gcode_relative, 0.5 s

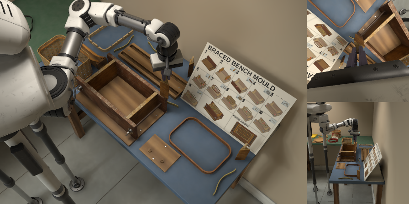R 654 -11 275, 1 0 -100, -98 22 -1, 8. Base. Camera 286 -673 1264, 23 49 -84, 90 -43 -1

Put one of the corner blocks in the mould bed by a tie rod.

G91 G1 X-35.6 Y45.1 Z-2.9 A0.0 B-0.1 C-42.8 S0.1
